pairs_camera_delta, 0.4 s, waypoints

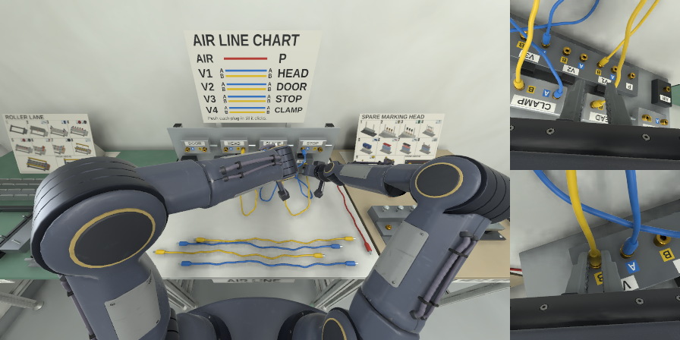R 244 8 803, -18 -2 98, -97 -19 -18, 14. L 19 3 615, -19 8 98, -93 32 -21, 25. Base. Camera 625, 0 -74 -68

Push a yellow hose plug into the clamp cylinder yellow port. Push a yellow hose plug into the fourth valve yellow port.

R: position x=+0 y=-4 z=+3 rotation rx=+0.0 ry=-0.1 rz=+0.0 grip=-14 | L: position x=+0 y=+1 z=-2 rotation rx=+0.1 ry=+0.0 rz=+0.0 | base forward=+0 left=+0 turn_left=-0.1
